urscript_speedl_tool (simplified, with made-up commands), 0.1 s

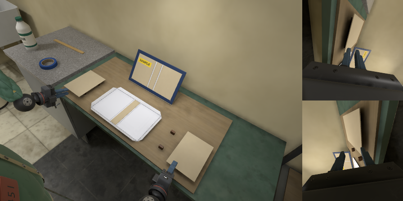R 145 734 286, 50 34 80, -14 94 -31, 48. L -436 741 713, 61 32 73, 14 -95 29, 14. Camera 812, 5 74 67, 100 -7 0

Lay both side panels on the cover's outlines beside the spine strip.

right: speedl(in_tool([0.064, 0.040, -0.046, 0.05, 0.24, 0.19]), a=5)
right: rq_move(143)
left: speedl(in_tool([0.058, -0.022, -0.023, 0.01, 0.10, 0.16]), a=5)
left: rq_move(223)
